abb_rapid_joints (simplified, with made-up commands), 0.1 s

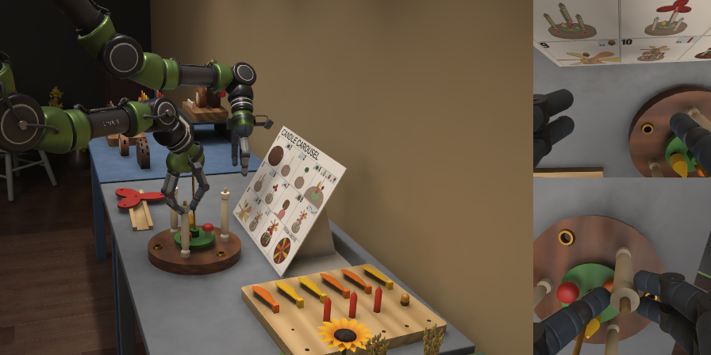R joints -48 13 76 -16 -51 -155, 457 159 163, 0 0 -100, -88 -48 0, 18, tips 0 -18 145, 12 17 146, -12 17 146. L joints 27 31 52 39 -98 71, 594 401 187, 0 -3 -100, 13 -99 3, 75, tips 0 47 145, 12 -46 147, -12 -45 147. Torso joints 826. Base. Camera 539 -1180 685, 7 95 -32, 100 -7 3
T_ROB_R: MoveAbsJ [-47.8,13.3,75.6,-15.6,-51.4,-155.1], v10, fine, tool0;
T_ROB_R: g_MoveTo 17.9;
T_ROB_R: Set_thumb [0.0,-17.7,144.9];
T_ROB_R: Set_index [11.5,17.4,146.1];
T_ROB_R: Set_middle [-11.5,17.3,146.3];
T_ROB_L: MoveAbsJ [27.0,31.4,51.9,39.1,-97.8,70.9], v10, fine, tool0;
T_ROB_L: g_MoveTo 75.2;
T_ROB_L: Set_thumb [0.0,46.8,145.4];
T_ROB_L: Set_index [11.5,-45.8,146.8];
T_ROB_L: Set_middle [-11.5,-45.3,146.6];
Set_torso [825.6];
Set_base [0.0,0.0,0.0];

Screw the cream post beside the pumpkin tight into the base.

T_ROB_R: MoveAbsJ [-50.5,15.6,72.4,-30.5,-60.4,-127.8], v600, fine, tool0;
T_ROB_R: g_MoveTo 0.0;
T_ROB_R: Set_thumb [0.0,-15.7,144.9];
T_ROB_R: Set_index [11.5,16.4,146.1];
T_ROB_R: Set_middle [-11.5,15.3,146.3];
T_ROB_L: g_MoveTo 75.7;
T_ROB_L: Set_thumb [0.0,47.5,145.4];
Set_base [0.0,-0.1,0.0];
